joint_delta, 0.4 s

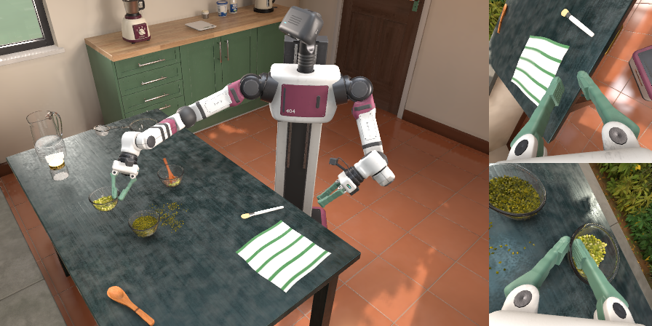R joints 19 65 63 72 -47 146, 522 -643 87, 76 -11 -64, 7 -97 25, 3. L joints 29 19 92 -116 92 -75, 476 72 89, 20 -72 -66, -96 0 -29, 25. Torso joints 648. Camera 1538 -83 963, -82 -9 -57, -10 99 -1

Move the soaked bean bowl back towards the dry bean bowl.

R588450331463526429497 L500501500501500500500
